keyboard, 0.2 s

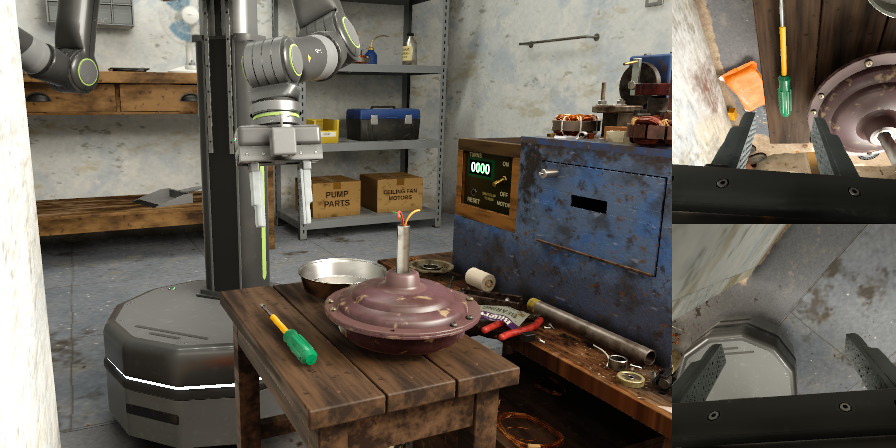R -678 52 1128, 0 100 0, -93 0 37, 110. L -71 160 797, 7 97 -24, 96 0 28, 50. Camera 778, 0 21 98, 100 0 0

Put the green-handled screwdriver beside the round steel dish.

L> d12 f3 s33 k2 q5
